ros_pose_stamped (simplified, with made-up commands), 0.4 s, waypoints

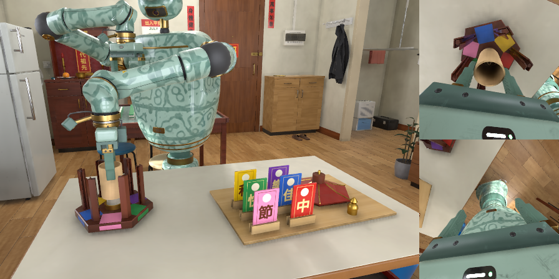R 285 -18 336, 0 0 -100, 0 -100 0, 110. L 570 159 125, 1 -1 -100, -73 -68 0, 58. Base. Camera 1059 694 403, -86 -43 -28, -45 89 0
right_pose: {position: {x: 0.2849, y: -0.0177, z: 0.3359}, orientation: {x: 1.000, y: 0.000, z: -0.001, w: 0.000}}
right_gripper: {position: 0.1100}
left_pose: {position: {x: 0.5697, y: 0.1589, z: 0.1248}, orientation: {x: 0.917, y: -0.398, z: 0.005, w: 0.003}}
left_gripper: {position: 0.0576}
base: {forward: 0.0000, left: 0.0000, turn_left: 0.000}

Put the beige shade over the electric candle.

right_pose: {position: {x: 0.2849, y: -0.0178, z: 0.3358}, orientation: {x: 1.000, y: 0.000, z: 0.000, w: 0.000}}
left_pose: {position: {x: 0.5692, y: 0.1584, z: 0.1019}, orientation: {x: 0.917, y: -0.398, z: 0.005, w: 0.003}}
left_gripper: {position: 0.0556}
base: {forward: 0.0001, left: 0.0001, turn_left: -0.001}
